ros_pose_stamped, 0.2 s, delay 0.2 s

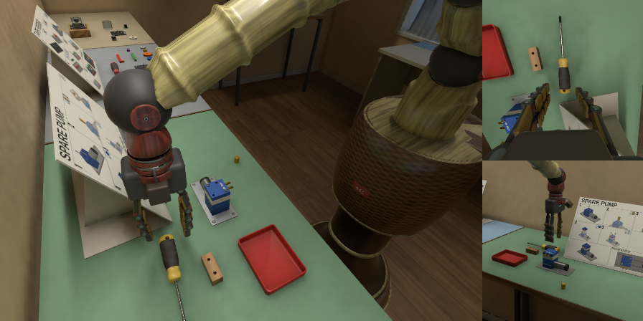R 780 -75 89, 0 0 -100, 98 -19 0, 58. Camera 835 240 533, -44 -62 -66, -85 53 6
pose: {position: {x: 0.7795, y: -0.0753, z: 0.0887}, orientation: {x: 0.772, y: 0.635, z: -0.001, w: 0.002}}
gripper: {position: 0.0584}

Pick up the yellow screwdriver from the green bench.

pose: {position: {x: 0.7868, y: -0.0712, z: 0.0407}, orientation: {x: 0.765, y: 0.644, z: -0.004, w: -0.001}}
gripper: {position: 0.0587}
